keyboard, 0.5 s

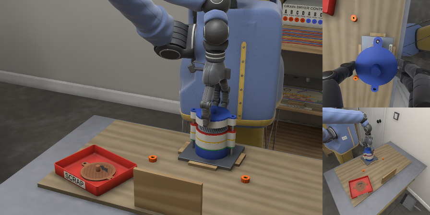R 160 705 1530, 0 100 -1, 42 1 91, 101, tips 0 -64 177, 15 60 178, -15 60 178. Base. Camera 874, 0 41 91, 100 1 0

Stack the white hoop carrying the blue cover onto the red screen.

> f21 x15
